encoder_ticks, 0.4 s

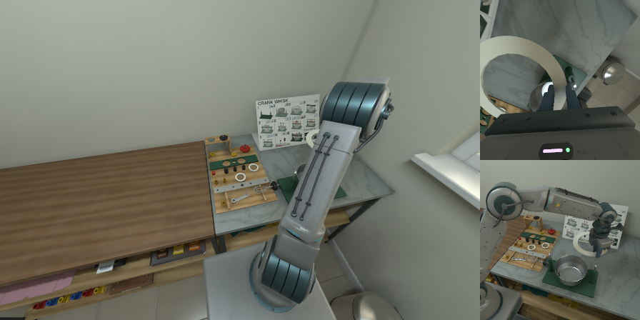R joints 39 32 -21 82 12 67 -5, 404 -451 220, 1 -1 -100, -83 -56 0, 21. Torso joints 534. Base. Head -14 46. Camera 2 130 696, 68 -17 -72, -25 -97 0
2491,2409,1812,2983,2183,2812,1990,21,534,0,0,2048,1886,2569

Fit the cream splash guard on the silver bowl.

2535,2301,1852,3185,2141,2714,1707,15,533,0,0,2048,1886,2568
